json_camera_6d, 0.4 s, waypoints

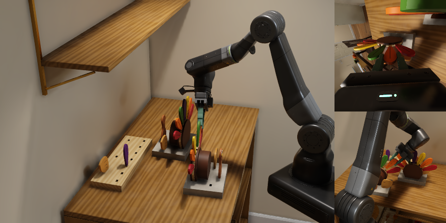R 134 53 1823, -8 96 -28, 17 29 94, 35. Base. Camera 1046, -2 -90 -44
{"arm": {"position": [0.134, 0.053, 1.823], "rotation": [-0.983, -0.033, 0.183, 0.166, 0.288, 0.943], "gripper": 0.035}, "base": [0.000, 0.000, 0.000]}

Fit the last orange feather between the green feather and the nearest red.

{"arm": {"position": [0.133, 0.063, 1.820], "rotation": [-0.982, -0.029, 0.185, 0.169, 0.285, 0.944], "gripper": 0.026}, "base": [0.000, 0.000, 0.000]}
